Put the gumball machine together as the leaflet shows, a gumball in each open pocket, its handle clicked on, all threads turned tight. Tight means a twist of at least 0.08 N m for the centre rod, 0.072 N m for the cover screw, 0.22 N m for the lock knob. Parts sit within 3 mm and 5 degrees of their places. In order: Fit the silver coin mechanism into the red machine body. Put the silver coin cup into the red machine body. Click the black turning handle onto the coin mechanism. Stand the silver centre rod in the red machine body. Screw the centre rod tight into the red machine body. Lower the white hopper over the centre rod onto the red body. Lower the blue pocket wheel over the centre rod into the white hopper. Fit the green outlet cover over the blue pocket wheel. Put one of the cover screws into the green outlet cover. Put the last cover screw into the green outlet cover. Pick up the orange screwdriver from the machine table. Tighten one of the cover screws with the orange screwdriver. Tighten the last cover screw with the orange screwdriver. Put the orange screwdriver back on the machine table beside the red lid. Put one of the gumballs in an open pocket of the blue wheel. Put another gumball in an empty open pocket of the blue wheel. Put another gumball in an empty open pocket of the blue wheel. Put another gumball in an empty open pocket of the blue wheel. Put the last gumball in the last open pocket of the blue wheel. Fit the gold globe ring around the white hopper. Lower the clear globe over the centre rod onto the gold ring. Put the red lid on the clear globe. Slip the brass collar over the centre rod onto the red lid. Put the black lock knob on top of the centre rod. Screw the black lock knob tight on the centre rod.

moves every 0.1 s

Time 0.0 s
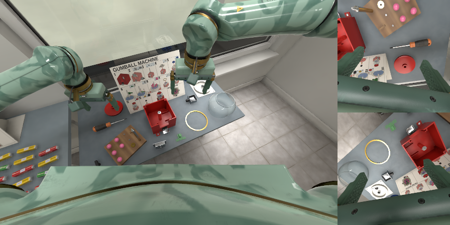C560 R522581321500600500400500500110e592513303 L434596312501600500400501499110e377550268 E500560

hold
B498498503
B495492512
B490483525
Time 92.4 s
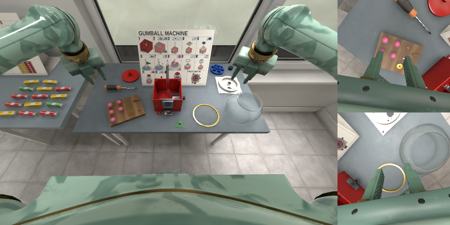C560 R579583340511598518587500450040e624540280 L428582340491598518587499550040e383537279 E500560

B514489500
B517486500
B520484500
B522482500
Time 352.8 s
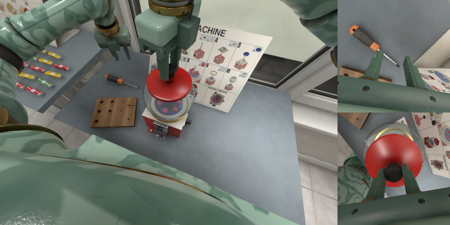C563 R503548303499600501560500580031e571514283 L453580360496598521599501515040e395541310 E521563

hold
hold
hold
R500500499499521500500
R500501499499543500500
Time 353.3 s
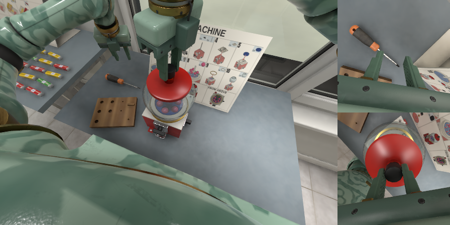C563 R503548303499600501574500567031e571513282 L453579360496598521599501515040e395541310 E521563

R500501499499553500500
R500501499499554500500
R500501499499554500500
R500501499499554500500
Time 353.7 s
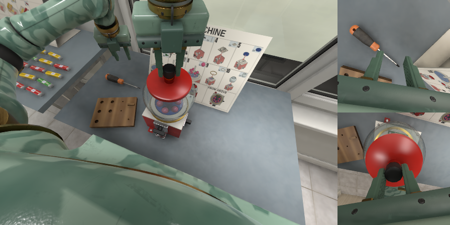C563 R503548303499600501600501497031e572502279 L453579360496598521599501515040e395541310 E521563

R500501499499554500500
R500501499499554500500
R500501499499554500500
R501501499499554500500
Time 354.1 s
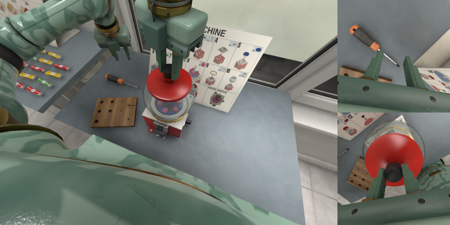C563 R503548303500600500569501428031e571491274 L453579360496598521599501515040e395541310 E521563

R501501499500553500500
R501501499500553500500
R501501499499553500500e494486491
R501501499499554500500e497494496
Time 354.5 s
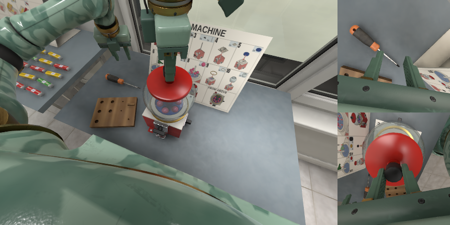C563 R503548303499600501499501400031e568483269 L453579360496598521599500515040e395541310 E521563

R501501499499554500500e500500500
R501501498499553500500e501501501
R501501498499553500500e502502501
R501501498499554500500e501502501
